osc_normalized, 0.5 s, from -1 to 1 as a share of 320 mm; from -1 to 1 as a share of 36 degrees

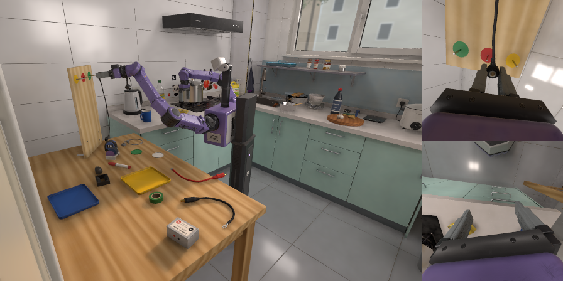R 476 -113 226, 0 0 -100, 0 100 0, 94. L 563 602 467, 84 53 -15, -54 84 -3, 27. Base. Camera -612 1489 626, 42 -83 -37, -88 -47 3

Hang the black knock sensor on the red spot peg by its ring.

[0.000, 0.000, 0.000, 0.000, 0.000, 0.000, -1.00, 0.085, 0.014, -0.016, 0.000, 0.000, 0.000, 0.99, 0.000, 0.000, 0.000]
